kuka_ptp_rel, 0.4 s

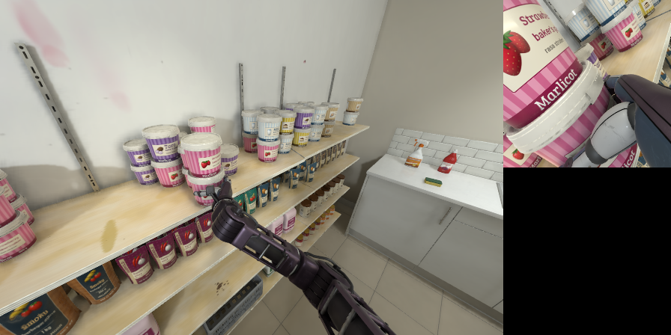R joints 50 16 -50 108 -10 -70 135, 618 31 1375, 70 69 -17, 70 -71 0, 81, tips 12 -9 103, 18 100 97, 3 99 101, -11 98 98, -23 90 84. Torso joints 937. Base. Head -11 28. Camera 142 -20 1687, 87 -17 -47, -19 -98 0

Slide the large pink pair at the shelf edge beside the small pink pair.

PTP_REL {A1 0.01, A2 0.10, A3 0.14, A4 -0.32, A5 0.17, A6 0.39, A7 0.01}
SET_thumb({thumb_x 2.2, thumb_y -16.5, thumb_z -10.0})
SET_index({index_x 0.0, index_y 8.7, index_z -7.1})
SET_middle({middle_x 0.0, middle_y 8.1, middle_z -6.9})
SET_ring({ring_x 0.9, ring_y 9.1, ring_z -7.1})
SET_little({little_x -1.8, little_y 8.5, little_z -9.1})
